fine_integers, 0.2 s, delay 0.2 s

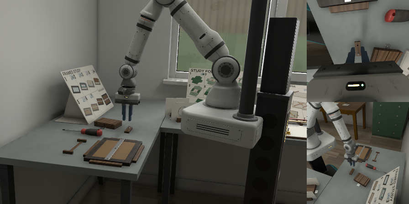R 467 138 74, 0 1 -100, 93 37 0, 18. Base. Camera -292 1182 450, 50 -84 -22, -85 -52 5
46699,13849,7404,-17646,-25902,-74,1762,0,0,0

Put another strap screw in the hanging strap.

49891,8113,7697,-12162,-28890,-58,2062,2,1,1
